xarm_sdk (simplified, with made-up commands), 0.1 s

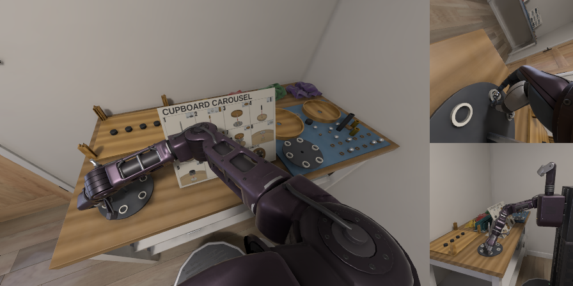R 437 226 29, 29 -4 -96, 14 99 0, 15, tips 13 20 105, 13 59 105, 6 36 61, -8 33 53, -18 33 47. Base. Head -26 49. Camera 121 -35 525, 59 -29 -75, -45 -90 0
arm.set_servo_cartesian([437.2, 225.6, 28.5, 180.0, 17.0, 171.7])
arm.set_gripper_position(156)
arm.move_thumb(12.9, 19.9, 104.7)
arm.move_index(13.1, 58.6, 105.1)
arm.move_middle(5.6, 36.1, 60.7)
arm.move_ring(-8.1, 33.0, 52.6)
arm.move_little(-18.1, 33.1, 46.8)
base.move(0.0, 0.0, 0.0)
head.move(-26.5, 48.6)

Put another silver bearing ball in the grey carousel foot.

arm.set_servo_cartesian([436.7, 224.7, 28.2, 180.0, 16.9, 171.7])
arm.move_thumb(13.0, 20.0, 104.7)
arm.move_index(13.0, 58.5, 105.0)
arm.move_middle(5.6, 36.8, 62.0)
arm.move_ring(-8.1, 33.0, 54.6)
arm.move_little(-18.3, 33.0, 48.4)
base.move(0.1, 0.0, 0.0)
